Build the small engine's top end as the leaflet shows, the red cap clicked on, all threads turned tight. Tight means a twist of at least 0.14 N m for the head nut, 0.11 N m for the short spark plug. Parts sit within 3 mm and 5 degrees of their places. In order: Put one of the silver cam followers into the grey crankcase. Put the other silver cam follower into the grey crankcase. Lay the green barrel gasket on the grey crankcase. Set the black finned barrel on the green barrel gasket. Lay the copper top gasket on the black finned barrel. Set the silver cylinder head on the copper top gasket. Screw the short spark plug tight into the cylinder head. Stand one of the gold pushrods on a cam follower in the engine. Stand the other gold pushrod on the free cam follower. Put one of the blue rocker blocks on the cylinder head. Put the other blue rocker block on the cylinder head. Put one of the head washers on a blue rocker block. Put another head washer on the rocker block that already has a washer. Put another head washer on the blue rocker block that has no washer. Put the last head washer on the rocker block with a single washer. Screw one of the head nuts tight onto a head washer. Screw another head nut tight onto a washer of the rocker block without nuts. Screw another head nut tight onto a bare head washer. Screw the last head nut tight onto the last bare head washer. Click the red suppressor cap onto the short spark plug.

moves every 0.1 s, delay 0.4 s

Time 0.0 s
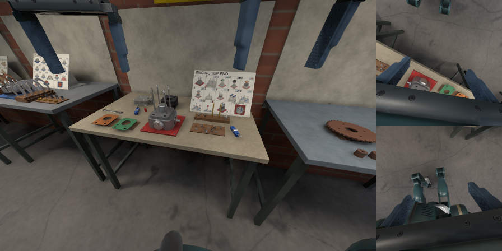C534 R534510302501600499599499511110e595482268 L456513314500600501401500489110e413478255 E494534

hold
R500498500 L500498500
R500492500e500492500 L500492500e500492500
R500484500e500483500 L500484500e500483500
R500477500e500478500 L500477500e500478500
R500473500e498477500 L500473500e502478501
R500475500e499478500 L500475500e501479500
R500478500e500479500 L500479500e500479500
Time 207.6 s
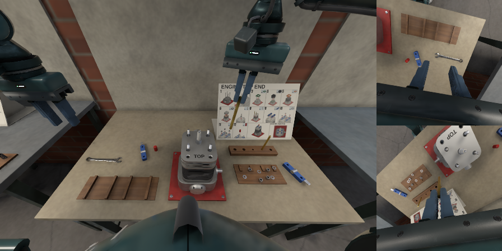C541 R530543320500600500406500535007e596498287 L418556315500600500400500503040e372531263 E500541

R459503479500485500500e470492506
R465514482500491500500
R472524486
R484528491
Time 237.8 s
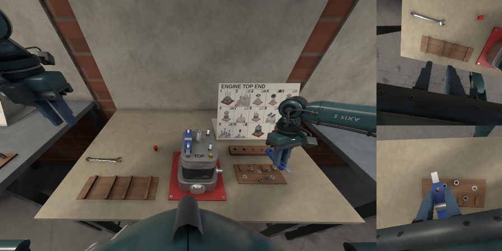C541 R581604314507594467402500479022e623534276 L418556315500600500600500501029e372531263 E500541

R455471499500505501500
R455471500500505501500
R454471500500506500500e474482520
R454472500500506500500e471481519
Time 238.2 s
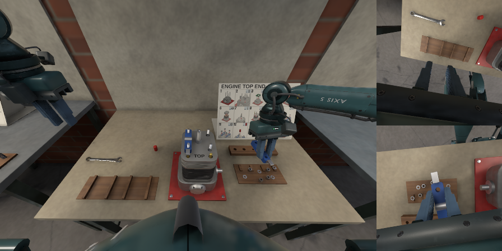C541 R561591314505594467401501487022e616528284 L418556315500600500600500501029e372531263 E500541

R454472499500505501500e470482517
R454473499500504501500
R455475500500504501500
R458480500500503500500
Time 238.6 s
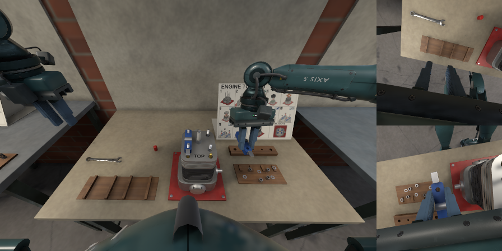C541 R542579313503594466400501495022e605521293 L418556315500600500600500501029e372531263 E500541

R468490500
R480499500
R492502500
R498501500
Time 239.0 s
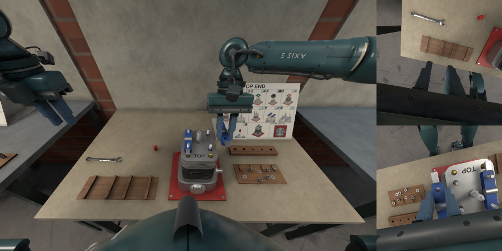C541 R523568313500594466400501500022e591515300 L418555315500600500600500501029e372531263 E500541

hold
hold
hold
hold
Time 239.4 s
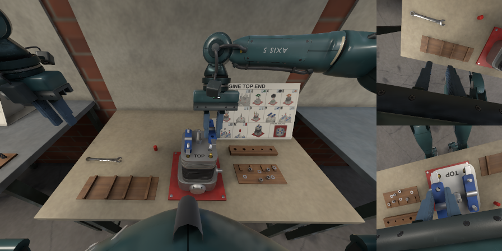C541 R518568313500594466400501501022e586514301 L418555315500600500600500501029e372531263 E500541

hold
R501500500
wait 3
R499504499499499501500
R498509497
R498509498
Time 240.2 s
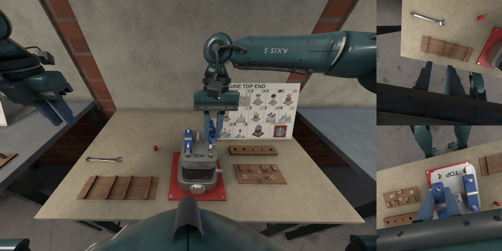C541 R518569313500594466400501501022e587514301 L418556315500600500600500501029e372531263 E500541

R499507499
R500505500
R500505500
R500505500
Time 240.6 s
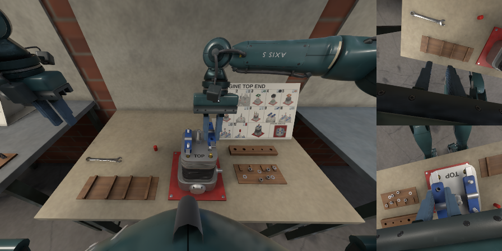C541 R517571312500594465400500500022e587516302 L418556315500600500600500501029e372531263 E500541

hold
hold
hold
R499508499500499500500
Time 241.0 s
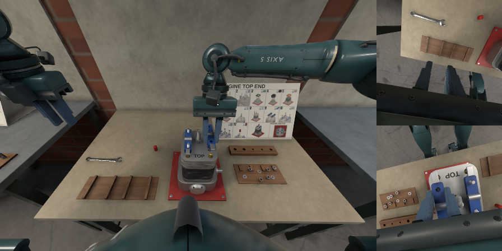C541 R517573312500594465400500500022e587517302 L418556315500600500600500501029e372531263 E500541

R499515499
R499515499
R499511499499499500510
R499506499500499500507
hold
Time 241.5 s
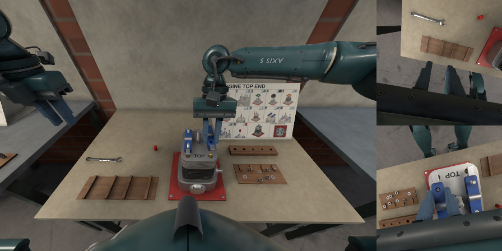C541 R517576312500594466400500499022e587518303 L418555315500600500600500501029e372531263 E500541

hold
hold
hold
R499488500
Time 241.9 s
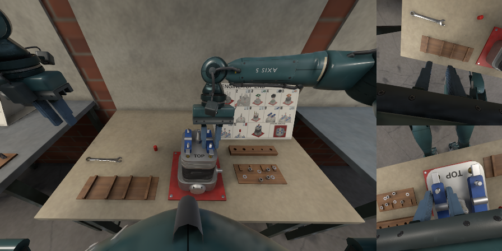C541 R517579312500594466400500499028e586520303 L418555315500600500600500501029e372531263 E500541

R499476500
R501471500501501500500
R507477500502502500500e507485492
R520490501505504500500
R533504501507506499497
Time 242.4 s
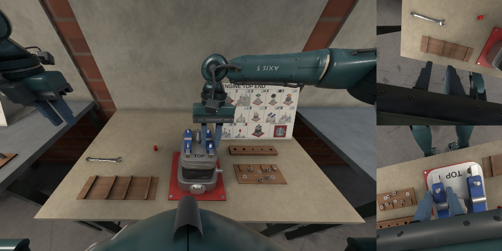C541 R517575312500594465400500498029e586518303 L418556315500600500600500501029e372531263 E500541

R541517501509507499500
R542523501509507499500
R536523501508506499500
R529521501507506499500
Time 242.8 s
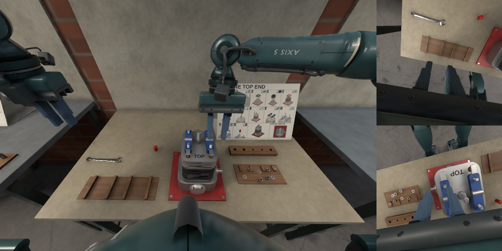C541 R527571313499596474400500506026e594514297 L418556315500600500600500501029e372531263 E500541

R530527501507507498500
R535535502509508498500
R535542501510508497500
R531545501509507497500e520517481
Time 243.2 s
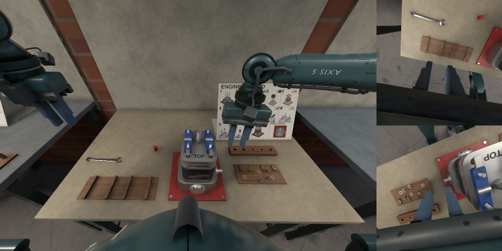C541 R540580313498599484401500514026e609519288 L418556315500600500600500501029e372531263 E500541

R524548501506504498500e513517488
R519551500e508519494
R514552499
R509551499
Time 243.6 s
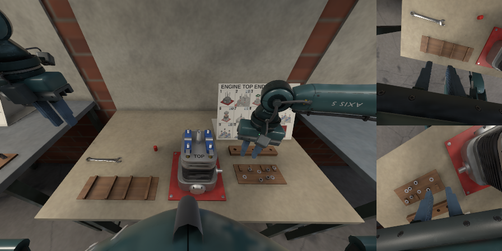C541 R554597314500600497403500525026e619527280 L418556315500600500600500501029e372531263 E500541

R504541500
R502529500
R500515500
R500505500
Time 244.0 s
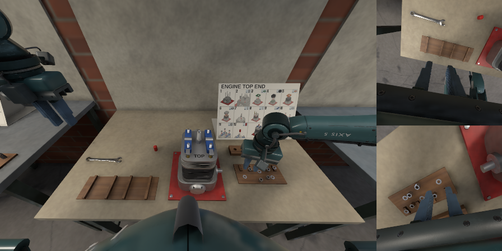C541 R561621313500600499404500526026e621535279 L418556315500600500600500501029e372531263 E500541

hold
hold
hold
hold
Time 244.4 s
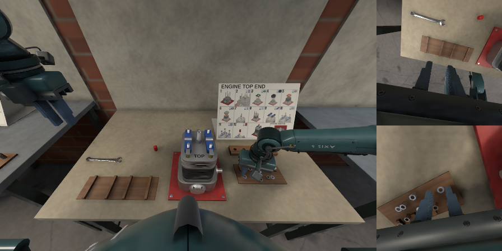C541 R561626313500600499404500526026e620539281 L418556315500600500600500501029e372531263 E500541

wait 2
R499507501
R498513502
R499511502
hold
R500500500501500500500
hold
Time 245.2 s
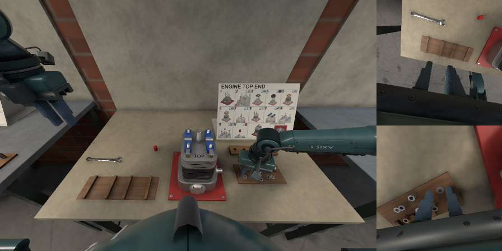C541 R560629314500600499404500526026e619540282 L418556315500600500600500501029e372531263 E500541

hold
R500501500
R500504500
R500507499
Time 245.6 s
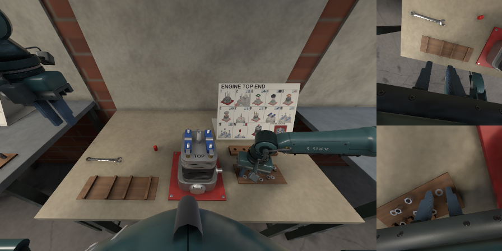C541 R560630314500600500404500526026e619540282 L418556315500600500600500501029e372531263 E500541

R500506499
R500505499499500500475
R500504499
R500502499
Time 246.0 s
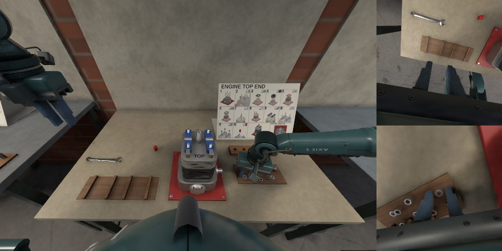C541 R560631314500600500404500526026e619541282 L418556315500600500600500501029e372531263 E500541

hold
hold
R501501499
hold
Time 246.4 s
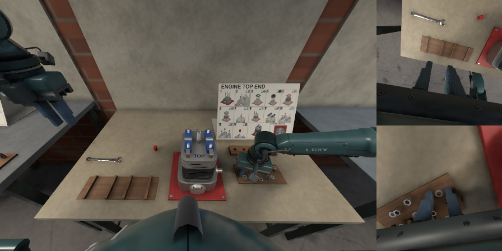C541 R560631314500600500404500526026e619541282 L418556315500600500600500501029e372531263 E500541

hold
hold
hold
R500491500
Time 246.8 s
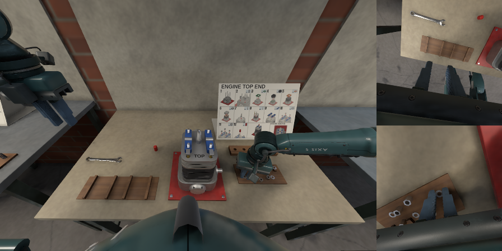C541 R560631314500600500404500526014e619541282 L418556315500600500600500501029e372531263 E500541

R500480500
R498466501500498500500
R497456501500497500500
R494450501500496500500
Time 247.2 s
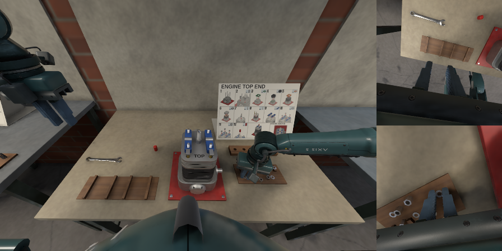C541 R560628314500600500404500526014e619540282 L418556315500600500600500501029e372531263 E500541

R490448502500496500500e497476499
R485449503499496500500e492475505
R480450504499496500500
R475454505500495500500
